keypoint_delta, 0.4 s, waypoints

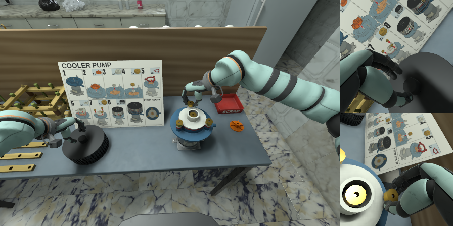R 82 375 374, 0 100 0, -81 0 58, 18, tips 12 24 104, 20 54 105, 5 54 105. L -344 449 277, 0 100 0, -13 0 -99, 36, tips 13 -15 104, 20 -63 105, 5 -63 105. Base. Head -2 41. Camera 552, 1 76 65, 100 -1 0

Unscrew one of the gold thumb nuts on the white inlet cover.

R500500500486499510515499489t507541477i496478491m499479489 L501500500499500500499500500t500500500i500499500m500500500 B500500500
